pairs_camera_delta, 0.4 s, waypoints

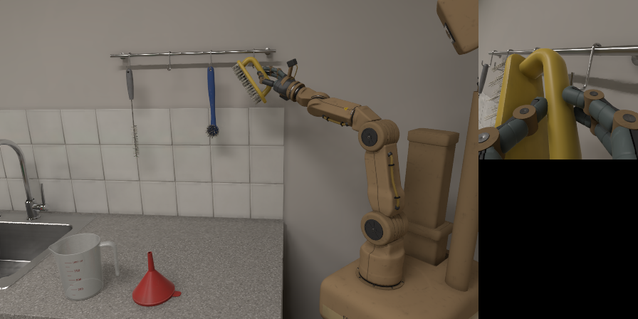R 79 -281 1117, -67 -54 51, 74 -41 54, 13, tips 0 -14 121, 10 10 121, -10 17 123. Camera 603, -3 -96 -26

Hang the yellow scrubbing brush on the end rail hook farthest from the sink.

position x=+6 y=-7 z=+23 rotation rx=+11.8 ry=+2.3 rz=+7.4 grip=-13 thumb thumb_x=+0 thumb_y=+18 thumb_z=-8 index index_x=+0 index_y=-8 index_z=-3 middle middle_x=+0 middle_y=-22 middle_z=-10
